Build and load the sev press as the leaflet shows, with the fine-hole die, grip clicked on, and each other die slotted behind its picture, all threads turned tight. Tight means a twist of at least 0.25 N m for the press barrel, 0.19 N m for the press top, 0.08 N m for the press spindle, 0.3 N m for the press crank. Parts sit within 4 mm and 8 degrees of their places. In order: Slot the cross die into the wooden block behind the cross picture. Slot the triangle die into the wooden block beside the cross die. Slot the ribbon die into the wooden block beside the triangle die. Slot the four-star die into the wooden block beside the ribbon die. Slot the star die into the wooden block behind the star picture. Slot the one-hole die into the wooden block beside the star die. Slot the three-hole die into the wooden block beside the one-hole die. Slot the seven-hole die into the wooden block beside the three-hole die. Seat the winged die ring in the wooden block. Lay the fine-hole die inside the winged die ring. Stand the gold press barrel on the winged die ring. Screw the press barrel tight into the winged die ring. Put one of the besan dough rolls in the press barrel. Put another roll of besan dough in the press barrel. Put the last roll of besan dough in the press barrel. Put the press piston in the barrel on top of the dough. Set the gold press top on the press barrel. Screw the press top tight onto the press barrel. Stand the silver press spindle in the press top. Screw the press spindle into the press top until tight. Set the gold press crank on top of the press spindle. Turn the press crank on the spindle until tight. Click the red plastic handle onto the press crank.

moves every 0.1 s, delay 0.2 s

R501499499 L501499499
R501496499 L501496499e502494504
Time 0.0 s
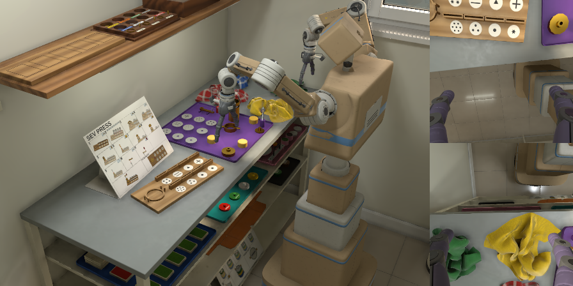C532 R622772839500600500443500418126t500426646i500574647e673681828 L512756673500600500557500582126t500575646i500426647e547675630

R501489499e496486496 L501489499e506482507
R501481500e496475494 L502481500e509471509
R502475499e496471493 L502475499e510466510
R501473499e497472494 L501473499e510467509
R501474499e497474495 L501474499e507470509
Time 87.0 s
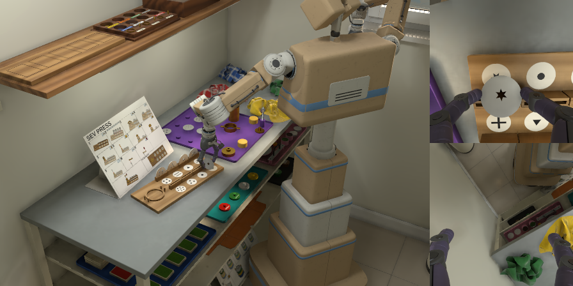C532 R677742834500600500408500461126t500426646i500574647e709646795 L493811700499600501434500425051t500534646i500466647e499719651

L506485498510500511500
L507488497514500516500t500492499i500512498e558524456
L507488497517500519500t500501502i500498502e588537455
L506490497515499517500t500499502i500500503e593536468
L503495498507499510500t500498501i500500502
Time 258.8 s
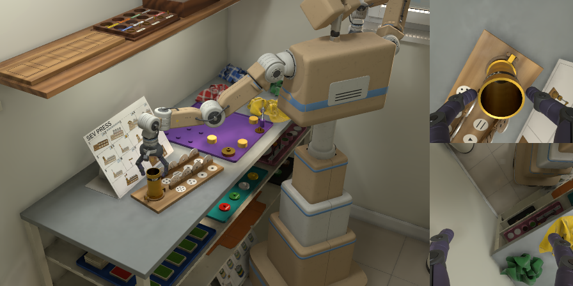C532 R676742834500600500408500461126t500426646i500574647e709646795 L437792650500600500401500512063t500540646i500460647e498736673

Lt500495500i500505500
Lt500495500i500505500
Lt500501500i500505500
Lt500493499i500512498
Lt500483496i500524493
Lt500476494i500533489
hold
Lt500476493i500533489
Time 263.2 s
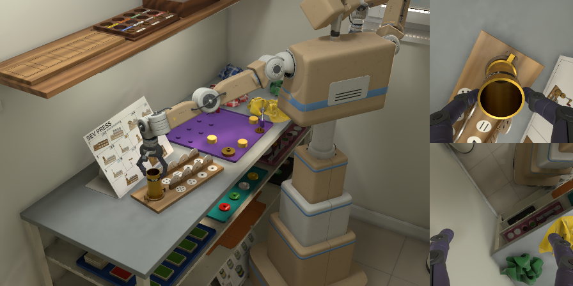C532 R676742834500600500408500461126t500426646i500574647e709646795 L437792650500600500404500529051t500534646i500466646e492712660

hold
L502498500
hold
hold
Lt500488497i500518496
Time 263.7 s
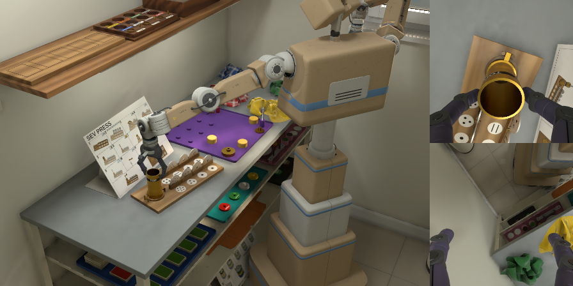C532 R676742834500600500408500461126t500426646i500574647e709646795 L437792650500600500407500536051t500534646i500466646e492712660

Lt500499500i500501500
Lt500502500i500498500
Lt500504500i500496500
Lt500507500i500494500
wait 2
Lt500501500i500499500
L501498499500491500500e504509497
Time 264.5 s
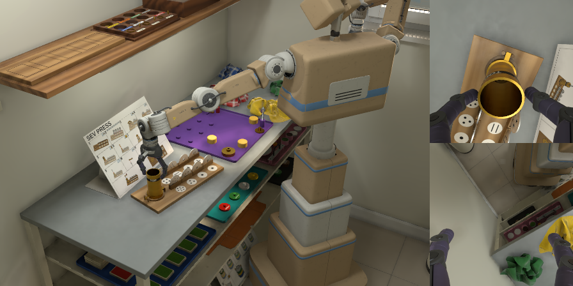C532 R676742834500600500408500461126t500426646i500574647e709646795 L437792650500600500407500536066t500542646i500459647e492712660

L502498499500475500500
L502498500500460500500e504512500
L501498500500449501500
L502499500500444500500
L502498499500443500500
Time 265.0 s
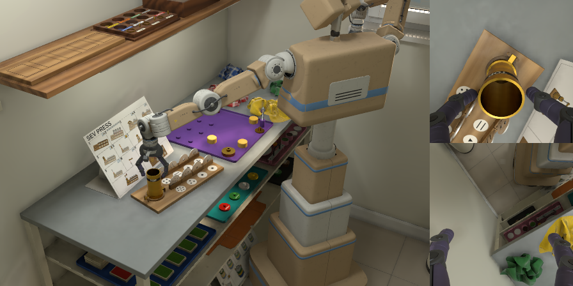C532 R676742834500600500408500461126t500426646i500574647e709646795 L437792650500600500402500482067t500542646i500459647e494717659

L502498499500443500500
L502498500500443500500
L502499500500443500500
L501499500500442500500
L502499499500443500500
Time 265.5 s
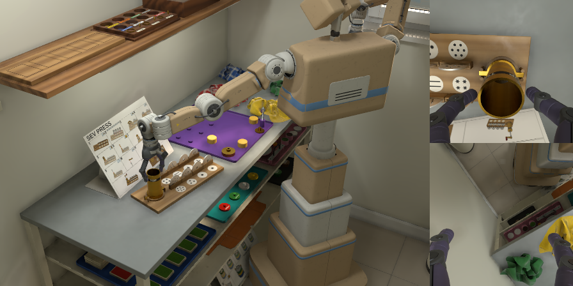C532 R676742834500600500408500461126t500426646i500574647e709646795 L437792650500600500468500405067t500542646i500459647e496723660

L502498499500442500500
L501498500500442500500
L501498500500443500500
L502499500500443500500
L502499499500443500500
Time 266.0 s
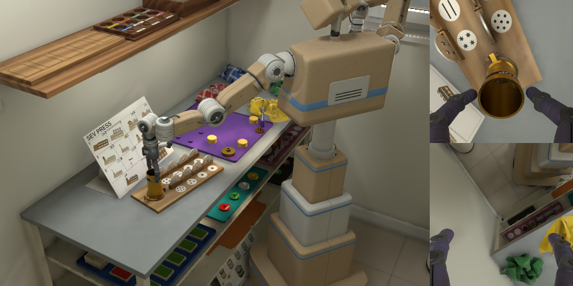C532 R676742834500600500408500461126t500426646i500574647e709646795 L437792650500600500560500420067t500542646i500459647e498731665

L501498499499442500500
L501498499499443500500
L502499500500442500500
L502498500500442500500
L501498500499443500500
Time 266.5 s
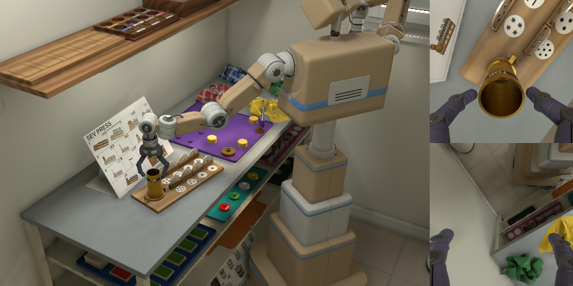C532 R676742834500600500408500461126t500426646i500574647e709646795 L437792650501600501597499525067t500542646i500459647e500737670

L501498499499443500500
L501499499499444500500
L501499499499443500500
L501498499500442500500
L502498500500443501500
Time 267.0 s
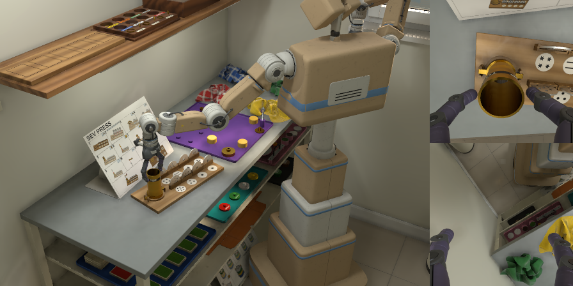C532 R676742834500600500408500461126t500426646i500574647e709646795 L437792650501600500535499594067t500542646i500459647e501738672

L502498500499443500500
L501498500499443500500
L501498499500443500500
L502499499500443500500
L501498499500443499500
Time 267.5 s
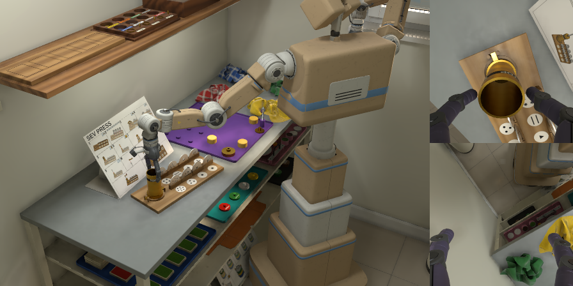C532 R676742834500600500408500461126t500426646i500574647e709646795 L437792650500600500434500575067t500542646i500459647e498736673

L501498500500443499500
L501498500500443500500e490486506
L502498500499442500500
L502498499500443499500
L502497499500442499500
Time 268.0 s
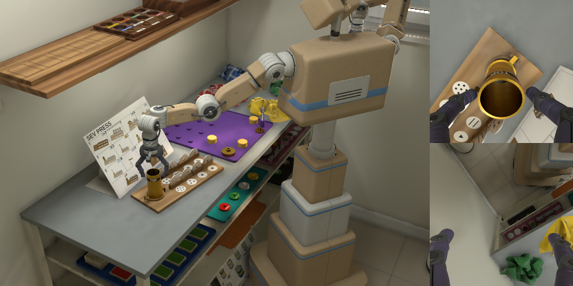C532 R676742834500600500408500461126t500426646i500574647e709646795 L437792650500600500405500468067t500542646i500459647e493728676

L502498500500449499500e493486503
L502498500500457500500
L502498500500471500500
L501498500500487500500
hold
